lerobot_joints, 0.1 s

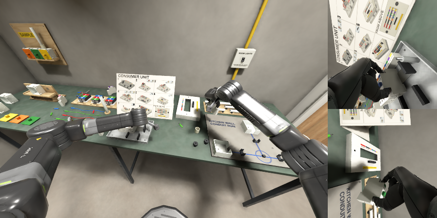R joints 71 31 -60 82 37 -69 -6, 661 -193 167, 37 -44 -82, 77 64 0, 26, tips 16 18 124, 15 72 125, 7 45 63, -10 43 56, -22 42 51. L joints 67 44 -80 107 22 -95 49, 517 278 70, 3 57 -82, -100 0 -3, 26, tips 12 -18 124, 16 -73 125, 7 -45 62, -10 -43 56, -22 -42 51. Torso joints 321. Base. Head 10 39. Camera 88 14 572, 75 13 -65, 17 -99 0
{"right_j1.pos": 71.1, "right_j2.pos": 30.5, "right_j3.pos": -60.0, "right_j4.pos": 82.2, "right_j5.pos": 36.9, "right_j6.pos": -68.6, "right_j7.pos": -6.1, "right_grip.pos": 27, "right_thumb_x.pos": 15.8, "right_thumb_y.pos": 17.6, "right_thumb_z.pos": 124.3, "right_index_x.pos": 15.4, "right_index_y.pos": 72.1, "right_index_z.pos": 125.4, "right_middle_x.pos": 6.6, "right_middle_y.pos": 45.2, "right_middle_z.pos": 63.0, "right_ring_x.pos": -10.1, "right_ring_y.pos": 43.1, "right_ring_z.pos": 55.8, "right_little_x.pos": -21.9, "right_little_y.pos": 41.8, "right_little_z.pos": 50.7, "left_j1.pos": 67.3, "left_j2.pos": 44.0, "left_j3.pos": -80.4, "left_j4.pos": 106.8, "left_j5.pos": 21.6, "left_j6.pos": -94.7, "left_j7.pos": 49.2, "left_grip.pos": 27, "left_thumb_x.pos": 12.4, "left_thumb_y.pos": -18.1, "left_thumb_z.pos": 124.1, "left_index_x.pos": 15.5, "left_index_y.pos": -73.0, "left_index_z.pos": 125.2, "left_middle_x.pos": 6.5, "left_middle_y.pos": -45.1, "left_middle_z.pos": 62.4, "left_ring_x.pos": -10.2, "left_ring_y.pos": -42.7, "left_ring_z.pos": 56.2, "left_little_x.pos": -21.9, "left_little_y.pos": -41.8, "left_little_z.pos": 50.9, "t1.pos": 321.0, "forward.pos": 0.0, "left.pos": 0.0, "turn_left.pos": 0.0, "pan.pos": 9.7, "tilt.pos": 39.0}

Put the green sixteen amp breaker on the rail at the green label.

{"right_j1.pos": 71.2, "right_j2.pos": 30.5, "right_j3.pos": -60.0, "right_j4.pos": 82.1, "right_j5.pos": 36.9, "right_j6.pos": -68.6, "right_j7.pos": -6.1, "right_grip.pos": 11, "right_thumb_x.pos": 16.2, "right_thumb_y.pos": 33.6, "right_thumb_z.pos": 121.3, "right_index_x.pos": 17.3, "right_index_y.pos": 55.2, "right_index_z.pos": 121.4, "right_middle_x.pos": 6.6, "right_middle_y.pos": 44.4, "right_middle_z.pos": 62.7, "right_ring_x.pos": -10.2, "right_ring_y.pos": 43.3, "right_ring_z.pos": 55.7, "right_little_x.pos": -21.3, "right_little_y.pos": 41.3, "right_little_z.pos": 51.0, "left_j1.pos": 67.0, "left_j2.pos": 44.0, "left_j3.pos": -80.6, "left_j4.pos": 106.7, "left_j5.pos": 21.3, "left_j6.pos": -94.4, "left_j7.pos": 49.4, "left_grip.pos": 28, "left_thumb_x.pos": 12.5, "left_thumb_y.pos": -17.2, "left_thumb_z.pos": 124.1, "left_index_x.pos": 15.5, "left_index_y.pos": -74.1, "left_index_z.pos": 125.2, "left_middle_x.pos": 6.5, "left_middle_y.pos": -45.1, "left_middle_z.pos": 62.4, "left_ring_x.pos": -10.5, "left_ring_y.pos": -42.2, "left_ring_z.pos": 56.0, "left_little_x.pos": -21.2, "left_little_y.pos": -41.0, "left_little_z.pos": 51.4, "t1.pos": 321.0, "forward.pos": 0.0, "left.pos": 0.0, "turn_left.pos": 0.0, "pan.pos": 9.6, "tilt.pos": 38.9}
